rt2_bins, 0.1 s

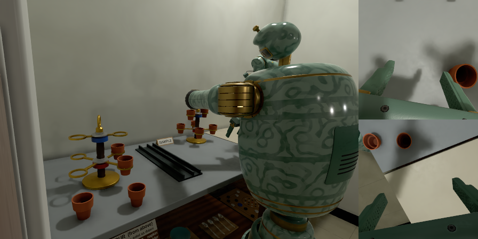R 453 -298 317, 1 0 -100, 100 0 1, 110. L 401 -91 127, 44 1 -90, 4 -100 1, 78. Base. Camera -361 701 408, 85 -49 -20, -49 -87 4

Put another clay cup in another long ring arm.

0 128 128 128 128 128 128 0 131 110 127 127 123 104 75 128 128 128
